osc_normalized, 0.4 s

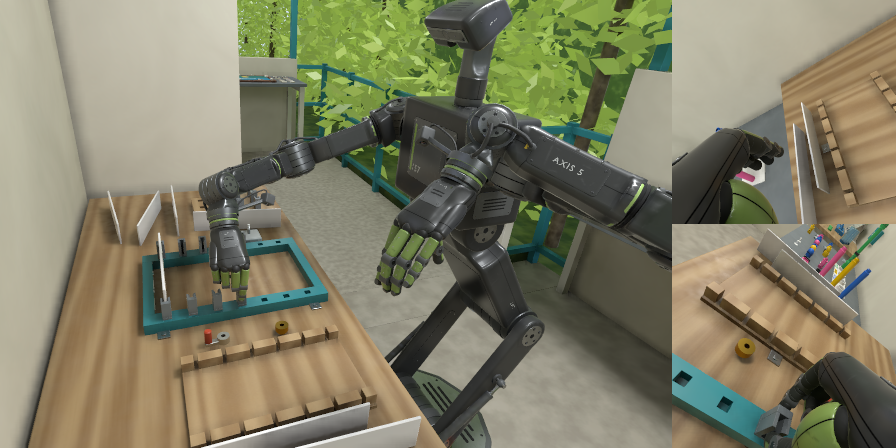R 547 24 896, -2 2 -100, 3 100 2, 9, tips 15 30 124, 15 63 126, 7 45 65, -10 42 57, -21 41 52. L 349 339 1106, -1 0 -100, -97 -25 1, 96, tips 15 12 123, 21 -106 124, 4 -106 125, -13 -107 122, -28 -104 102. Base. Camera 687 793 1434, -38 -82 -43, -92 39 7

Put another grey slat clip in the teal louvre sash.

[0.000, 0.000, -0.006, 0.000, 0.000, 0.000, 0.71, -0.008, -0.076, 0.012, -0.006, 0.074, 0.012, 0.000, 0.000, 0.000, 0.000, 0.000, 0.000, 0.000, 0.000, 0.000, 0.000, 0.000, 0.000, 0.000, 0.000, 0.000, -1.00, 0.000, 0.000, 0.000, 0.000, 0.000, 0.000, 0.000, 0.000, 0.000, 0.000, 0.000, 0.000, 0.000, 0.000, 0.000, 0.000, 0.000, 0.000]
